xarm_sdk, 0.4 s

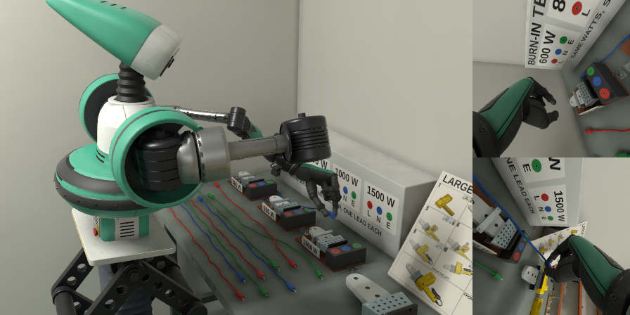R 494 -108 961, -10 -70 -70, 98 -18 5, 1, tips 14 35 125, 16 59 126, 7 44 67, -10 41 60, -22 40 54. L 499 425 963, -8 63 -77, -98 -20 -5, 6, tips 13 -31 124, 18 -60 127, 6 -44 73, -10 -40 64, -21 -38 57. Base. Camera -220 -1143 1559, 38 86 -34, 91 -41 -2
right.set_servo_cartesian([493.6, -108.1, 961.1, 176.3, 45.2, 77.0])
right.set_gripper_position(13)
right.move_thumb(13.7, 34.9, 124.5)
right.move_index(16.0, 58.6, 126.2)
right.move_middle(6.7, 44.2, 67.0)
right.move_ring(-9.8, 41.3, 59.8)
right.move_little(-21.6, 40.0, 54.5)
left.set_servo_cartesian([498.7, 424.9, 963.5, -176.0, 39.1, -76.0])
left.set_gripper_position(50)
left.move_thumb(13.4, -31.1, 123.9)
left.move_index(18.1, -59.8, 127.3)
left.move_middle(6.2, -43.6, 72.6)
left.move_ring(-9.7, -39.6, 63.6)
left.move_little(-20.9, -38.4, 57.3)
base.move(0.0, 0.0, 0.0)

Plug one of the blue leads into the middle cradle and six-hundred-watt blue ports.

right.set_servo_cartesian([516.2, -147.4, 961.0, 176.3, 45.1, 77.1])
right.set_gripper_position(0)
right.move_thumb(13.8, 40.7, 122.7)
right.move_index(16.8, 52.5, 124.2)
right.move_middle(6.6, 44.0, 67.0)
right.move_ring(-10.0, 41.6, 59.4)
right.move_little(-21.3, 40.0, 54.6)
left.set_servo_cartesian([560.0, 370.6, 933.7, -175.5, 39.0, -73.7])
left.set_gripper_position(108)
left.move_thumb(14.3, -27.6, 124.0)
left.move_index(16.1, -66.3, 126.1)
left.move_middle(6.1, -43.8, 74.1)
left.move_ring(-9.7, -39.7, 65.4)
left.move_little(-21.3, -39.5, 59.3)
base.move(0.1, 0.0, 0.0)
